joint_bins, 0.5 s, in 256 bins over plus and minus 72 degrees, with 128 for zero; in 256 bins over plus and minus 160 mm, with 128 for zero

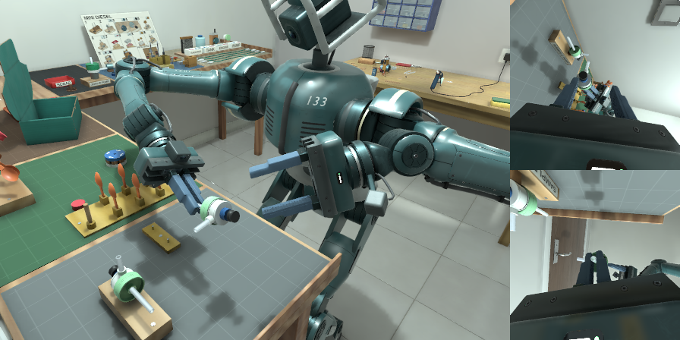R joints 101 35 -97 102 -49 24 125, 481 67 151, 16 91 -39, -95 3 -31, 7. L joints 102 84 -84 135 -96 30 100, 443 183 214, 71 -64 -29, 10 -32 94, 58. Torso joints 243. Base. Camera 755 437 489, -65 -57 -51, -67 74 3

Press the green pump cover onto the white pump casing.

139 119 110 123 126 146 144 0 129 142 133 120 167 134 88 135 128 128 128 128
